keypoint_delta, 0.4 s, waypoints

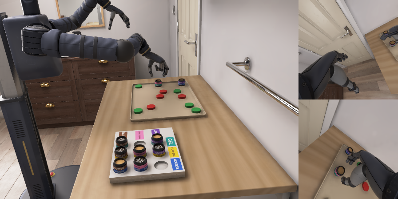R 26 391 1303, 0 100 0, 100 0 -2, 50, tips 15 14 124, 24 79 125, 6 80 125, -10 40 66, -21 39 60. L -197 148 1550, 0 100 0, -95 0 -32, 96, tips 15 12 123, 21 -106 124, 4 -106 125, -13 -107 122, -28 -104 102. Base. Camera 467, -2 38 92, 100 6 0

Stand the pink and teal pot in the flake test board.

R500504504505500500496500503t500500500i500500500m500500500r500500499l500500500 L500500499 B500500500
